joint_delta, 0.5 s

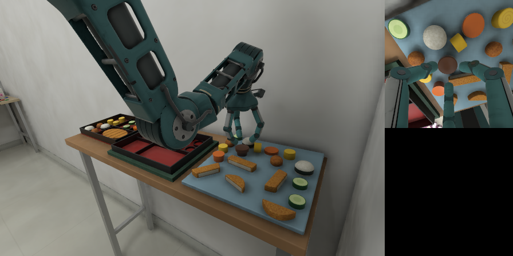R joints 7 15 99 25 -87 136, 501 -16 70, -2 -7 -100, -75 -66 6, 43, tips 0 -31 153, 26 15 153, -25 15 153. Torso joints 778. Base. Camera -25 -260 345, 71 60 -38, 61 -78 -9

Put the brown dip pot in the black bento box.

R475505482453502505506t500498500i504502500m497501500 B500500500
